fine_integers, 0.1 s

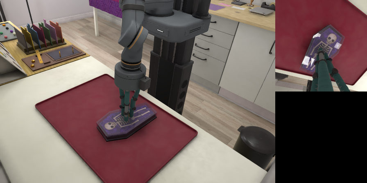R 493 271 49, 6 0 -100, 94 -35 6, 18. Camera 874 706 585, -56 -57 -60, -73 68 4
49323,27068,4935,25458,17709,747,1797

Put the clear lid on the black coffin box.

49323,27069,4935,25459,17708,748,4017
